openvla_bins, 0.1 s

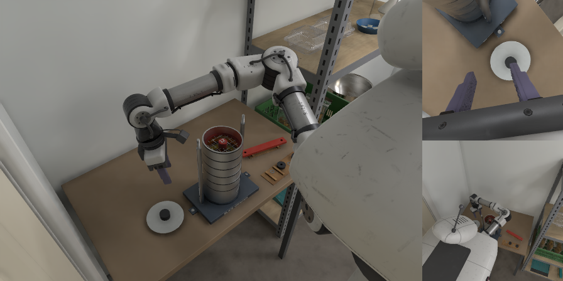R -126 90 848, 19 71 68, 12 67 -74, 52. Base. Camera 809, -2 -73 -68

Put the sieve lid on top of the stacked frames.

123 145 132 128 130 126 121 128 128 128
